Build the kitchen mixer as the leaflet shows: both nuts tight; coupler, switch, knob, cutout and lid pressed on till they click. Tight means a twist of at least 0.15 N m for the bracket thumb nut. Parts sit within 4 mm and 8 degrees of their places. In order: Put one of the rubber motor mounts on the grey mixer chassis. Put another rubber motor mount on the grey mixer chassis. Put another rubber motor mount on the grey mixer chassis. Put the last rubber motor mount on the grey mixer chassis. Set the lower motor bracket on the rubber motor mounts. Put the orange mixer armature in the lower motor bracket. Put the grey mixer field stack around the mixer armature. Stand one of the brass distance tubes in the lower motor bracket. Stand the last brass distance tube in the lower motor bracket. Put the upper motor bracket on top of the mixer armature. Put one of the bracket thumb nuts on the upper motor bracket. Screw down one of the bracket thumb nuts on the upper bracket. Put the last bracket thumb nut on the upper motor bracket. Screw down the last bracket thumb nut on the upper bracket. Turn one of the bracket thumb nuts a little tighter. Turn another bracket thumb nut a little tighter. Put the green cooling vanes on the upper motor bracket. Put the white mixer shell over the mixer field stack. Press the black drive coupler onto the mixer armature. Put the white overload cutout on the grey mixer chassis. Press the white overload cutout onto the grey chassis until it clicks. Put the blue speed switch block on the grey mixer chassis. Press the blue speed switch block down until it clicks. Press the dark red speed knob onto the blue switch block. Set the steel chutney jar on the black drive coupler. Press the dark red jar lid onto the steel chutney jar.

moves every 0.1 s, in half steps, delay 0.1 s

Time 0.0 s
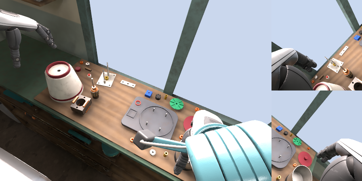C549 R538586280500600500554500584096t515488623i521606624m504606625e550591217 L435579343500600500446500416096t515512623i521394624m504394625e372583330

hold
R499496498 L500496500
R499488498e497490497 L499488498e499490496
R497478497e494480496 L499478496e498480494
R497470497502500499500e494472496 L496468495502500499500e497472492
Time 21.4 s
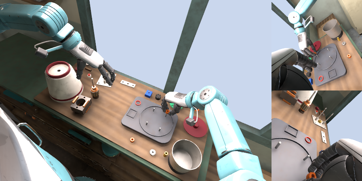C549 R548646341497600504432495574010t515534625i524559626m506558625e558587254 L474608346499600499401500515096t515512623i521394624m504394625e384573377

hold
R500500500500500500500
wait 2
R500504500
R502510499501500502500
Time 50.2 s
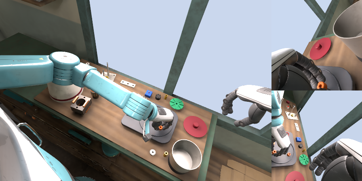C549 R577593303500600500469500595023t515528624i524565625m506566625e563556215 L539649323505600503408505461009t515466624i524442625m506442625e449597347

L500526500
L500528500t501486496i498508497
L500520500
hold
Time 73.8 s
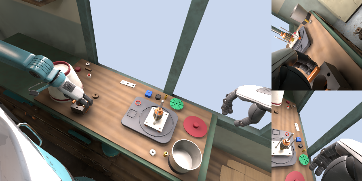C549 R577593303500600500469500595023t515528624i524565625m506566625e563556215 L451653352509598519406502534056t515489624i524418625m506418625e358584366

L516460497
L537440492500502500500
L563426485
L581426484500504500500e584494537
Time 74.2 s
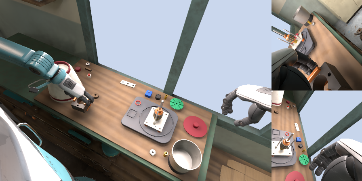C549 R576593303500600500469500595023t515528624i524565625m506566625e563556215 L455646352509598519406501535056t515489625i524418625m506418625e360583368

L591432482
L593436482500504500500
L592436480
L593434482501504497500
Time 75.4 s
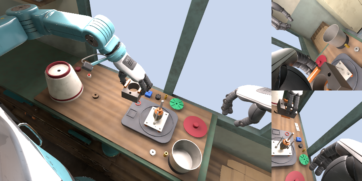C549 R577593303500600500469500595023t515528624i524565625m506566625e563557215 L512608340510598518409501542056t516489625i524418625m506418625e422571374

L592440480501504497500e586462455
L594446479501504497500e584466447
L577484485e563488456
L544542492499502498500e532522477
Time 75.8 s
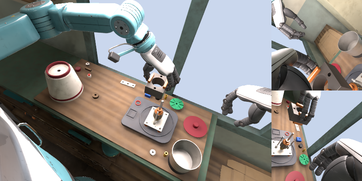C549 R577593303500600500469500595023t515528624i524565625m506566625e563556215 L531596336510598518410501544056t516489625i524418625m506418625e440564364

L512588498e508546497
L501596502
L498584501
L497564499
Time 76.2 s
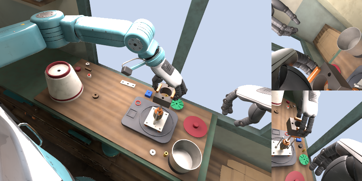C549 R577593304500600500469500595023t515528624i524565625m506566625e563557215 L537613335511598518411502545056t516489625i524418625m506418625e443574361

L497540499
hold
L499500498
hold
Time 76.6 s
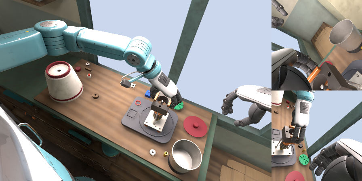C549 R577593303500600500469500595023t515528624i524565625m506566625e563557215 L537621335511598518411502545056t516489625i524418625m506418625e443577361

hold
L498496501499500503500
L499498503497500505500
L500500500
L499500498
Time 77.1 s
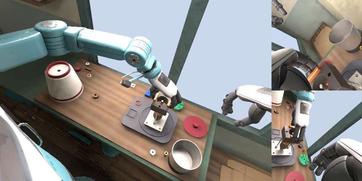C549 R577593303500600500469500595023t515528624i524565625m506566625e563557215 L537621336509598517411501545056t516489625i524418625m506418625e443577361

L497502499
L498502501
L500500500
hold
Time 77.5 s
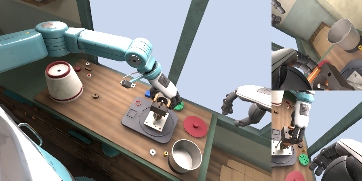C549 R577593303500600500469500595023t515528624i524565625m506566625e563557215 L537622336509598517411501545056t516489625i524418625m506418625e443578361

hold
hold
L499514498
L500532500
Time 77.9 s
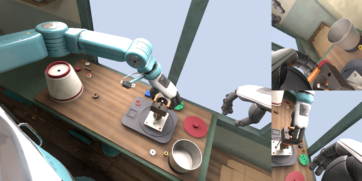C549 R577593303500600500469500595023t515528624i524565625m506566625e563557215 L537624336509598517411501545056t516489625i524418625m506418625e443579361

L498544501
L498544501
L499544498
L499542498e500518494
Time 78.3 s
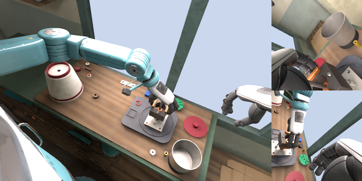C549 R577593303500600500469500595023t515528624i524565625m506566625e563557215 L537634336509598517411501545056t516489625i524418625m506418625e443585360

L499532498e501512496
L498520501e499508498
L500510500e499504498
L500500500
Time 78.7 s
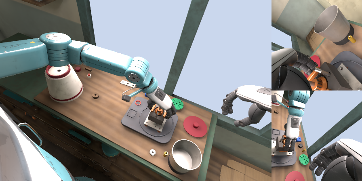C549 R577593303500600500469500595023t515528624i524565625m506566625e563556215 L537640336509598517411501545056t516489625i524418625m506418625e443587359

hold
hold
R485500473500502500500 L499498498t501483498i499509499m500508499
R467506444 Lt501500500i500501500m500501500
R447524423500508500500 Lt500501500i500499500m500499500
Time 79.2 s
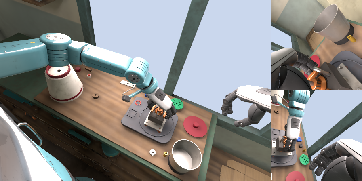C549 R575593300500600500470500595023t515528624i524565625m506566625e562558209 L537640336509598516411501545057t516489625i524418625m506418625e443587359

R430546418500512500500 L498494501t500501500i500498500m500498500
R420560419503516501500 L498472501t500501500i500497500m500498500
R415566421503518501500 L494450496t500502500i500497500m500497500
R413570423501520502500 L470434474499496503500t500505500i500495500m500495500
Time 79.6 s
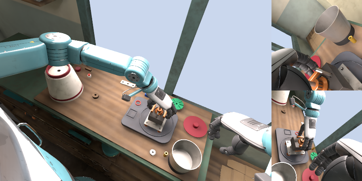C549 R562601285501600501477499597023t515528624i524565625m506566625e557564193 L537638336509598516411501545061t516492625i524416626m506416625e443586359

R418574437501520502500 L442428458496490501500t500503500i500498500m500497500
R436584485501524502500 L407432474492480503500t499501500m500499500
R458596537503528501500 L384444505489468504500e413472556
R473600572503528501500 L373452530487462504500t500499500e396474556
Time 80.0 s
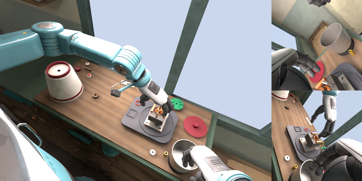C549 R545620275500600502496498600023t515528624i524565625m506566625e549569180 L523622330507599514406502535068t515495625i524412626m506412625e431578369

R481596582503524501500 L373454536485462505500t500499500e391480547
R497586579502516499500e557502608 L377456535485464505500e392480536
R511576570502510499500e544506599 L384458532487466504500
R520568554 L402466528489470506500
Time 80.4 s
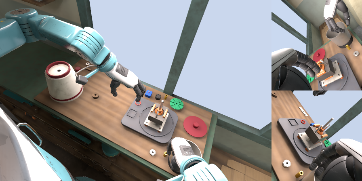C549 R542636290500600504510496599020t515528624i524565625m506560621e558570196 L500613336503600506401502512067t515494625i524412626m506412625e414575376

R526568540 L426476525489476506500
R526560521t500501500m502525518 L463488516493486504500
R508502497498500501500m502539524 L531512498503506501500
L546516493
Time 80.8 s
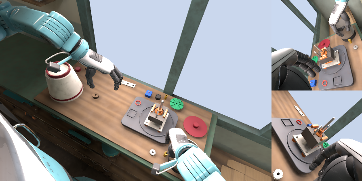C549 R543640299501600507511493599009t516527624i524565625m504536603e562570207 L482607340502600500400502495067t515494625i524412626m506412625e398572378

Rm502538519
R506522498m501537513
Rt497501500m501538513
R512522498m501535511 L505502503500500500500
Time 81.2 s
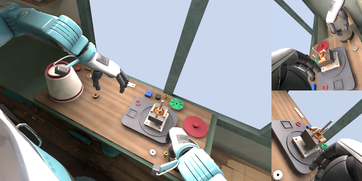C549 R542637298501600508511492599018t517528624i524565625m506557619e562570204 L488609339501600503400501500067t515494625i524413626m506412625e403573378

Rt499500500m501517503
R500498500i499499500m501504501
R501498502500500500500i499500500m500486499
Rm500476496
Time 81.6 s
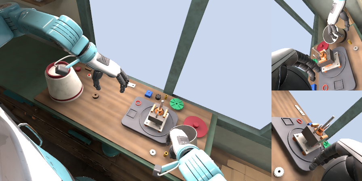C549 R543640298501600506511494599035t514529624i524565625m507593630e562570205 L488609339501600503400501500067t515494625i524413626m506412625e403573378

Rm500478496
Rm500482495
Rm500487495 L500500500
hold
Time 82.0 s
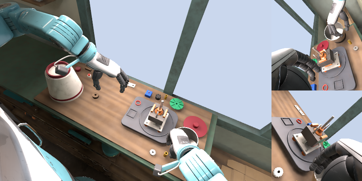C549 R544640298501600506511494599023t514529624i524565625m507568626e562570205 L488609339501600503400501500067t515494625i524413626m506412625e403573378

hold
Rm500499500
Rm500501501
Rm500502501
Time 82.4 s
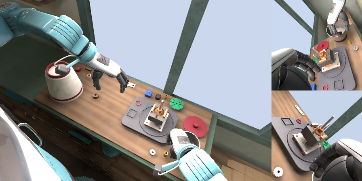C549 R544640298501600506511494599019t515528624i523565625m507560623e562570205 L488609339501600503400501500067t515494625i524413626m506412625e403573378

R500498500m500503502
R500496500m500504502
R498494501m499504502
R498492501
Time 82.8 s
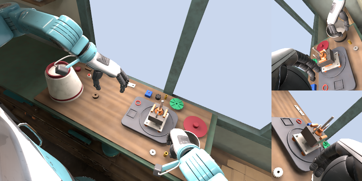C549 R544639298501600506511494599020t515529624i523565625m506562624e562570205 L488609339501600503400501500067t515494625i524413626m506412625e403573378

R500490500m500502501
R500490500498500501500m500502500
R500488500
R498484501498500501500m500501500
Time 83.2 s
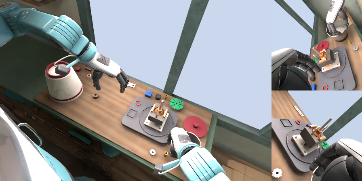C549 R544638298500600506511494599022t515529624i523565625m506565626e562569204 L488609339501600503400501500067t515494625i524413626m506412625e403573378

R500480500498500501500m501500500
R501478502
R501476502498500501500
R501474502496500501500m500499500
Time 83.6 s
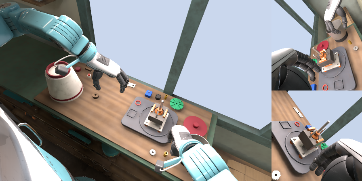C549 R544634298500600505511495599022t515529624i523565625m506566625e562568204 L488609339501600503400501500067t515494625i524413626m506412625e403573378

R502482499
hold
R500500500
hold
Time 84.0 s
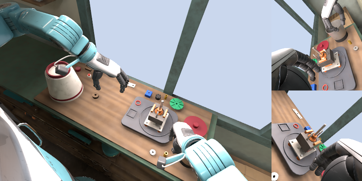C549 R544630298499600503511497599022t515529624i523565625m507565625e562567204 L488609339501600503400501500067t515494625i524413626m506412625e403573378

hold
R500514500500480500500
R503530501500458500500e502496506
R504540501501444502500
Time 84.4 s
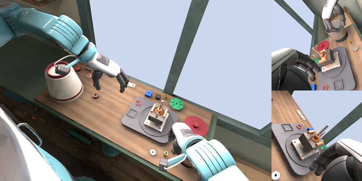C549 R544632298499600503502497600022t515529624i523565625m507565625e562567204 L488609339501600503400501500067t515494625i524413626m506412625e403573378

R505542503501438502500
R505544503502436499500
R506546504502434499500
R503540503503440501500
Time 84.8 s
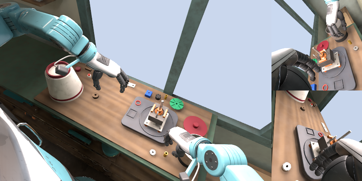C549 R545641298498600502459497591022t515529624i523565625m507565625e563567209 L488609339501600503400501500067t515494625i524413626m506412625e403573378

R501532502501450502500
R501522502500466500500
R501510502502484499500
hold
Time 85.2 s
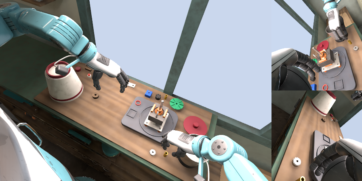C549 R545647299496600502433496574022t515529624i523565625m507565625e564572216 L488609339501600503400501500067t515494625i524413626m506412625e403573378

R500500500500500500500
hold
R497504499
R493524498501498497500
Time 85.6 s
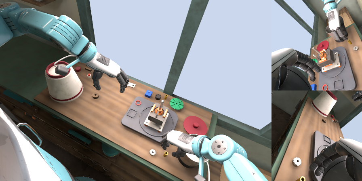C549 R545647299496600502433496574022t515529624i523565625m507565625e564572217 L488609339501600503400501500067t515494625i524413626m506412625e403573378

R489544497
R491548499e501514515
R496538499
R500522500
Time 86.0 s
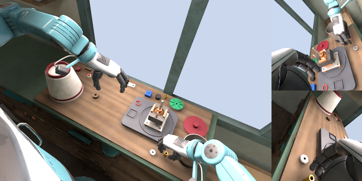C549 R543655299497600503432496573022t515529624i523565625m507565625e564575219 L488609339501600503400501500067t515494625i524413626m506412625e403573378

hold
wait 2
Rt500505500i500496500m500495500
hold
Ri500495500m500495500
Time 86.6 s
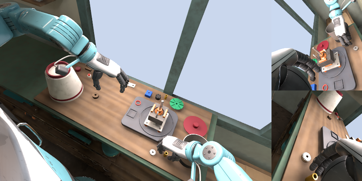C549 R543657299497600503432496573018t515531624i523564625m507563626e564576219 L488609339501600503400501500067t515494625i524413626m506412625e403573378

Rt500504500i500495500m500494500
Rt500504500i500495500m500495500
Rt500504500i500495500m500494500
Rt500499500i500495500m500500499
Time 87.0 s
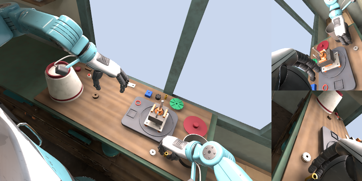C549 R543657299497600503432496573008t515535625i524558625m507558626e564576219 L488609339501600503400501500067t515494625i524413626m506412625e403573378

Ri500495500
Ri500495500
Rt500508498i500499499m500495499
Rt501512497i499498498m499493498
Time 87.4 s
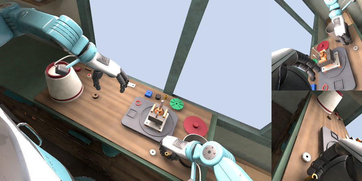C549 R543657299497600503432496573008t515533625i524553626m507558625e564576219 L488609339501600503400501500067t515494625i524413626m506412625e403573378

Rt501510497
R500492500t501510497i499497498m499493497
R500478500t500509498
R501456502
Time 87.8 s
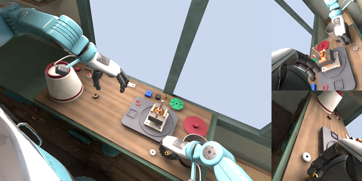C549 R543657299497600503432496573004t516536624i523553625m506557626e564576219 L488609339501600503400501500067t515494625i524413626m506412625e403573378

R501430502i499497499
R500408500
R500396500e498456475
R501396515500502500500t499510496m500493497
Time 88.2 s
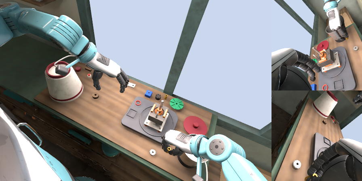C549 R543643299497600503432496573004t516536625i523553624m506557626e564571215 L488609339501600503400501500067t515494625i524413626m506412625e403573378

R498406539500508500500t499511496i499496499m500492497
R494424565498514501500t499512496m500491496
R493442587498520501500t498508497i500498499m500493496
R494454601500522500500
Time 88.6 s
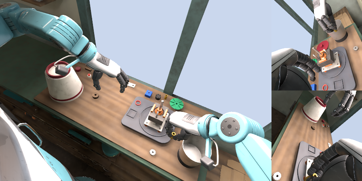C549 R543624306497600503436496577003t516537624i523553625m506557626e565563218 L488609339501600503400501500067t515494625i524413626m506412625e403573378

R492460604500524500500t499509497m499492496e495464586
R492460604502524499500t499511497e488462590
R492460604502524499500t499512496i499497499e482464586
R492482591502522499500t499512496m500491496
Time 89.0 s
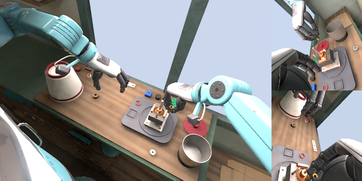C549 R541615327498600502450497586004t515536624i524553624m506556625e564556236 L488609339501600503400501500067t515494625i524413626m506412625e403573378

R496524565502516499500
R499554536502508499500
R500560513
R501544502
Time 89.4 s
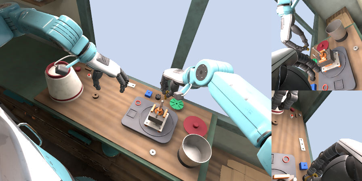C549 R540617342498600503460497592003t515537624i523553624m506557626e561556249 L488609339501600503400501500067t515494625i524413626m506412625e403573378

R499522498
hold
R500500500
hold
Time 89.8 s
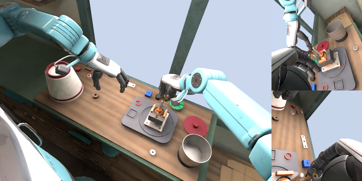C549 R540623342498600503460496592003t515537624i523553624m506557626e561559250 L488609339501600503400501500067t515494625i524413626m506412625e403573378

R500500500
R497502499504502499500
R495504497507502496500
R496504499507500496500
R498504501t498512496i500498500m499490495
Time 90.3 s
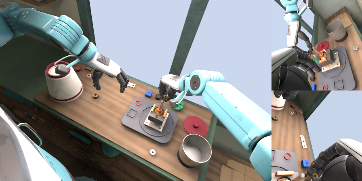C549 R540623342500600506461494592003t515537624i523553624m506557626e561558249 L488609339501600503400501500067t515494625i524413626m506412625e403573378

R500506500
R500508500
hold
hold
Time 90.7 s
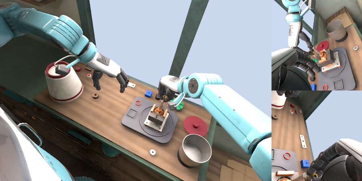C549 R540624342500600507460493592003t515537624i524553625m506557625e561559249 L488609339501600503400501500067t515494625i524413626m506412625e403573378

hold
R500516500e498500507
R500530500
R500536500
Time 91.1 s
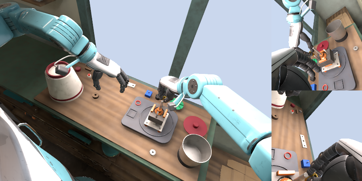C549 R540626342500600507460493592003t515537624i524553625m506557625e561559249 L488609339501600503400501500067t515494625i524413626m506412625e403573378

R500534500
R500528500
R500520500
hold
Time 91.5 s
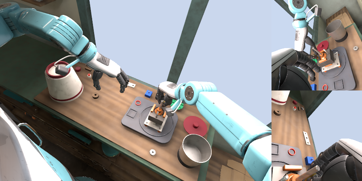C549 R540632342500600507460493592003t515537624i524553625m506557625e561562250 L488609339501600503400501500067t515494625i524413626m506412625e403573378

Rm500489495
hold
hold
Rt499506498i500499499m499494497
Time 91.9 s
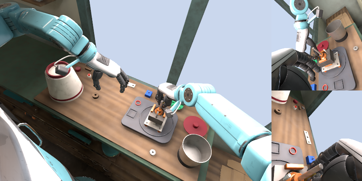C549 R540634342500600507460493592003t515537624i524553625m507557626e561563251 L488609339501600503400501500067t515494625i524413626m506412625e403573378

Rt500501500i499500500m499500500
Rt500499500i500501500m499501500
R500496500t500499500i500502500m500501500
R502480506501498496500t500498500i500503500m500502500
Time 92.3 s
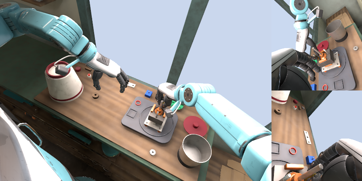C549 R540634342500600507460493592006t515535625i524553625m506558626e561563251 L488609339501600503400501500067t515494625i524413626m506412625e403573378

R506464513504494488500t500497499i500503500m500503499
R514476535513484470500t500492499i500511500m500507499
R525502557518478458500t500493499i500511500e482488542
R536538577516482465500t500496500i500508500e476520561
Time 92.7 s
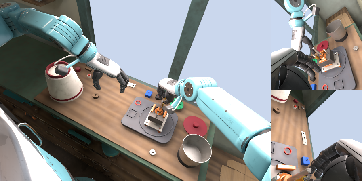C549 R541629345510599512455494589014t515531624i524558625m506562625e560560252 L488609339501600503400501500067t515494625i524413626m506412625e403573378

R544560587510490478500i500502500
R542570583505496490500t500501500
R537564574
R530554558t500501500
